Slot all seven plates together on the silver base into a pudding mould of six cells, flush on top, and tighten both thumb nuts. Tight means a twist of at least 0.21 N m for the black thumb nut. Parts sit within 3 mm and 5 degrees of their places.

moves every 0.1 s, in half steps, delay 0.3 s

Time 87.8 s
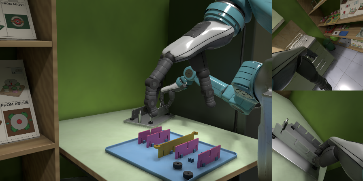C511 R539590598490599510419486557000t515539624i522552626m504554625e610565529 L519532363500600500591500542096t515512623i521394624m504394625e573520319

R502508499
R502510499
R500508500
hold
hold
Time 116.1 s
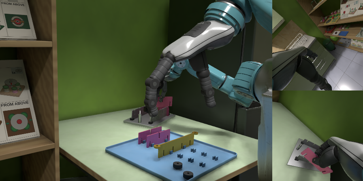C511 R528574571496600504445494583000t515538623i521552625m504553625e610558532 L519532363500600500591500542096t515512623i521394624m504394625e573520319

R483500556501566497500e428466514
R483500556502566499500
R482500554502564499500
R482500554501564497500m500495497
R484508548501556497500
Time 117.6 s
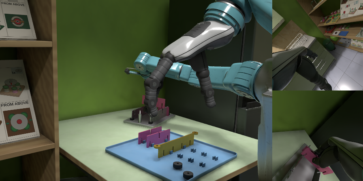C511 R520580599503600505552494585000t515538624i521552625m503553624e567543536 L519532363500600500591500542096t515512623i521394624m504394625e573520319

R496508502500496491500
R498510501
R500512500
R500512500
R500510500
R500510500
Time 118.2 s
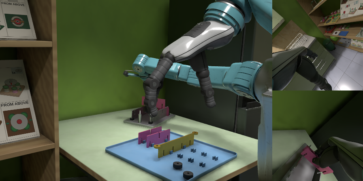C511 R520581600507600506549491586000t515538623i521552625m504553624e566542535 L519532363500600500591500542096t515512623i521394624m504394625e573520319

R500510500
R500512500
R502512499
R500510500
R500508500
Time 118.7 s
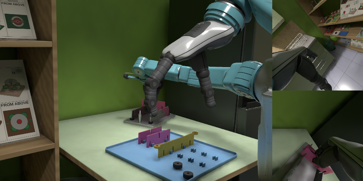C511 R520584600507600506550491586000t515538623i521552625m504553624e566543535 L519532363500600500591500542096t515512623i521394624m504394625e573520319

hold
hold
hold
R500498500500502500500
R500498500500504500500
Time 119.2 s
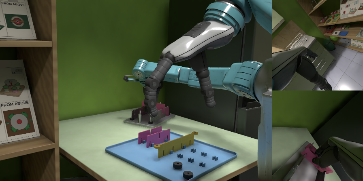C511 R520587600507600506550491586000t515538623i521552625m504553624e566544535 L519532363500600500591500542096t515512623i521394624m504394625e573520319

R500502500
R500508500500502500500
R500510500
R500510500
R500510500
R500510500
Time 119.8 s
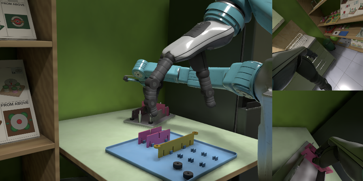C511 R520587600507600506551491585000t515538623i521552625m504553624e566543535 L519532363500600500591500542096t515512623i521394624m504394625e573520319

R500510500
R500510500
R500510500
R500510500
R500510500e498496501
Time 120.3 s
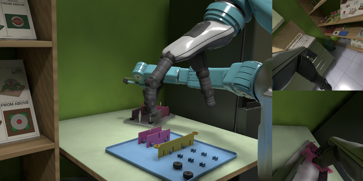C511 R520590600507600506551491585000t515538623i521552625m504553624e565544535 L519532363500600500591500542096t515512623i521394624m504394625e573520319

R500510500e498496501
R500508500e498498501
Re500500500
hold
hold
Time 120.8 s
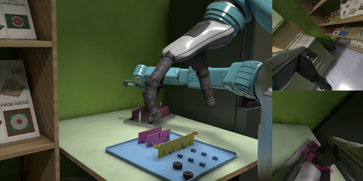C511 R520593600507600506551491585000t515538623i521552625m504553624e565544535 L519532363500600500591500542096t515512623i521394624m504394625e573520319

hold
Rt500505498i500496498m500498499
Rt499500500i500499500m500499500
Rt500499500i500501500m500501500
Rt500499500i500502500m500502500
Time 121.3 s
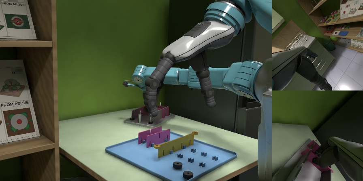C511 R520593600507600506551491585000t515538623i521552625m504553624e565543535 L519532363500600500591500542096t515512623i521394624m504394625e573520319

R500502500t500498500i500502500m500503500
Rt500498500i500503500m500503500
Rt500497500i500503500m500503500
Rt501498500i500506500m500505500
hold
hold
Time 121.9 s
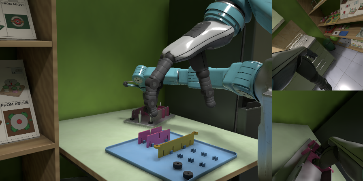C511 R520594600507600506551491585005t514535624i521555625m504556625e565544535 L519532363500600500591500542096t515512623i521394624m504394625e573520319

hold
Rt500499501e499514498
Re500524496
Re498526495
Re495526493
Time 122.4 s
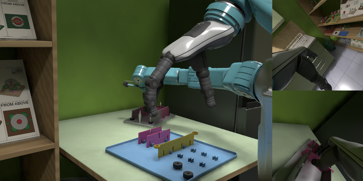C511 R520594600507600506551491585012t515533624i521561625m504561625e565544535 L519532363500600500591500542096t515512623i521394624m504394625e573520319

Re495524493
Re494528492
Re493526490
R500502500e491526489
Re486524489
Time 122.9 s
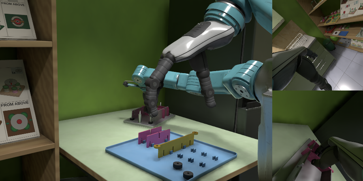C511 R520594600507600506552492585013t515532625i521561625m504561625e564550533 L519532363500600500591500542096t515512623i521394624m504394625e573520319

Re487526486
Re485526485
Re485522485
Re481522482
Re481520482
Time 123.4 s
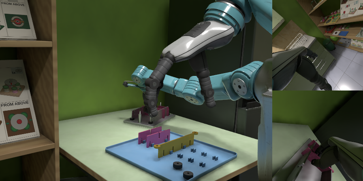C511 R520594600507600506552492585013t515532625i521561625m504561625e561557530 L519532363500600500591500542096t515512623i521394624m504394625e573520319

Re479518483
R497500499e479516481
Re478514479
Re476512480
Re475510478
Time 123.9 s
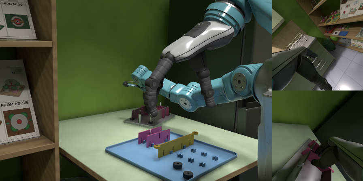C511 R520594600507600506552492585013t515532625i521561625m504561625e556563526 L519532363500600500591500542096t515512623i521394624m504394625e573520319

Re475508478
Re475506478
Re473502479
Re473500477
Re473498477
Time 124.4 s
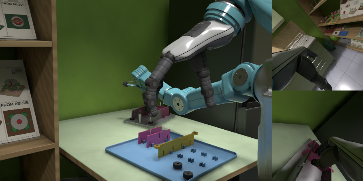C511 R520594600507600505552492585013t515532625i521561625m504561625e550565521 L519532363500600500591500542096t515512623i521394624m504394625e573520319

Re473496477
Re473492479
Re473490479
Re473486479
Re474484481
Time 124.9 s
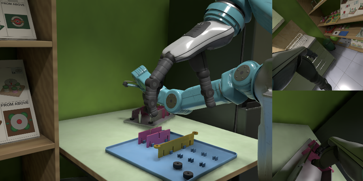C511 R520594600507600506552492585013t515532625i521561625m504561625e542565515 L519532363500600500591500542096t515512623i521394624m504394625e573520319

R500498500e476480484
R500490500e481482486
R499476498
R499456492501496497500
R499438483501492497500
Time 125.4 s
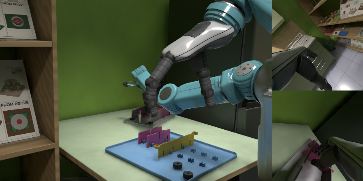C511 R520594600507600505552492585013t515532625i521561625m504561625e535561510 L519532363500600500591500542096t515512623i521394624m504394625e573520319

R494446457498482495500
R493466429495470489500
R490486406495462485500
R489496396495458483500
R490502391494454481500
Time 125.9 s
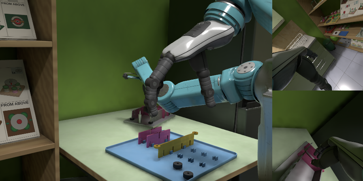C511 R520582595509599506545491589013t515532625i521561625m504561625e531560506 L519532363500600500591500542096t515512623i521394624m504394625e573520319

R490502391494454481500
R491502390494456481500
R491502388496456482500
R491504388499454483500
R498502501500500500500
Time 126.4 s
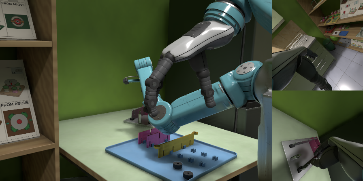C511 R518580571520598508511490599013t515532625i521561625m504561625e526574483 L519532363501600500591500542096t515512623i521394624m504394625e573520319

R497500499
hold
hold
hold
R498502501
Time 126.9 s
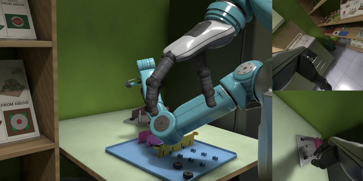C511 R517579557525596512490491599013t515532625i521561625m504561625e527578474 L519532363500600500591500542096t515512623i521394624m504394625e573520319

R501496502
R503490501
R505486502
R507488501
hold
hold
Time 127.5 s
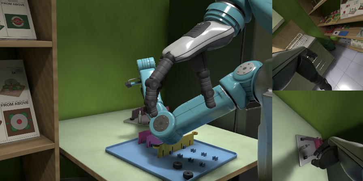C511 R517578557525596511490491599013t515532625i521561625m504561625e527578474 L519532363500600500591500542096t515512623i521394624m504394625e573520319

hold
hold
R500494500 L501494502
R501482502e500476496 L503480501e508478503
R503466501e503454492 L505462502e512464508
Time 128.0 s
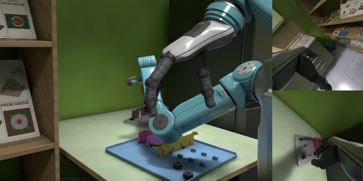C511 R518577557525596511490491599013t515532625i521561625m504561625e526577475 L519532363500600500591500542096t515512623i521394624m504394625e573520319

R504452500499500503500e506442493 L505448502499500503500e513460514
R502448499e505442496 L501448502e510462518
R497452499e507446495 L497452499e509464516
R497458499e508450494 L499458498e508468514
R500460500e509452496 L500462500e508470514
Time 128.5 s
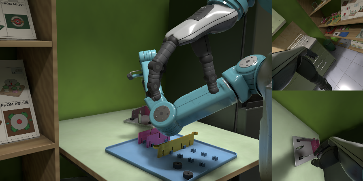C511 R518570557524596511490491599013t515532625i521561625m504561625e527569474 L520524364500600500591500542096t515512623i521394624m504394625e575514321

R500462500e511454495 L499464498e508472514
R497464499e511454495 L497468499e508472514
R497474499501500497500e514460492 L497476499501500497500e508474509
Re510478493 L497490497e505488507
R500498500 L497500499
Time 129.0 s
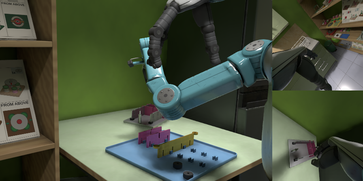C511 R518559557524596511490491599013t515532625i521561625m504561625e529555473 L520513364500600500591501542096t515512623i521394624m504394625e577505325

hold
hold
R500498500
L500498500 B501500499
B507502490
